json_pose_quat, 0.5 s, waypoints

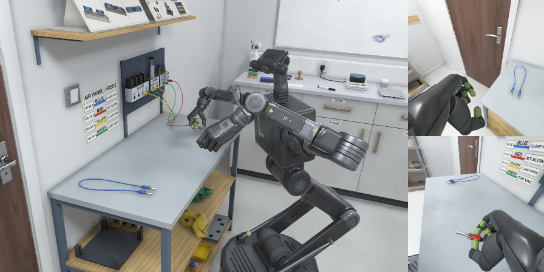R 320 -341 84, -11 52 -85, 98 20 0, 2, tips 17 34 106, 18 57 108, 6 44 63, -10 41 57, -22 41 52. L 461 277 284, 18 -45 -88, -93 -36 0, 13, tips 17 -27 106, 17 -67 107, 6 -44 74, -10 -40 66, -22 -39 59. Base. Camera 795 1325 792, -27 -88 -39, -96 27 4
{"right": {"position": [0.320, -0.341, 0.084], "rotation": [0.214, -0.607, -0.745, -0.174], "gripper": 0.002, "thumb": [0.017, 0.034, 0.106], "index": [0.018, 0.057, 0.108], "middle": [0.006, 0.044, 0.063], "ring": [-0.010, 0.041, 0.057], "little": [-0.022, 0.041, 0.052]}, "left": {"position": [0.461, 0.277, 0.284], "rotation": [0.140, 0.799, -0.547, 0.206], "gripper": 0.013, "thumb": [0.017, -0.027, 0.106], "index": [0.017, -0.067, 0.107], "middle": [0.006, -0.044, 0.074], "ring": [-0.010, -0.040, 0.066], "little": [-0.022, -0.039, 0.059]}, "base": [0.000, 0.000, 0.000]}

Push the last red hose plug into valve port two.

{"right": {"position": [0.346, -0.358, 0.124], "rotation": [0.150, -0.761, -0.592, -0.221], "gripper": 0.000, "thumb": [0.018, 0.043, 0.102], "index": [0.020, 0.048, 0.103], "middle": [0.006, 0.045, 0.063], "ring": [-0.011, 0.042, 0.056], "little": [-0.022, 0.042, 0.051]}, "left": {"position": [0.461, 0.278, 0.284], "rotation": [0.139, 0.799, -0.548, 0.206], "ring": [-0.010, -0.040, 0.065], "little": [-0.021, -0.039, 0.059]}}
